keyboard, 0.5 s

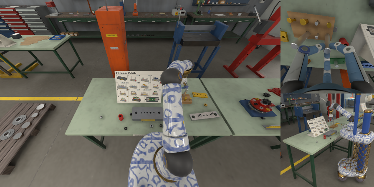R 339 621 579, 1 100 -1, -91 1 40, 13, tips 0 -15 146, 13 7 146, -13 7 146. Base. Head 0 50. Camera 1604, 0 76 65, 100 0 0

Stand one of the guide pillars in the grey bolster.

> a41 r51 s20 e1 x13
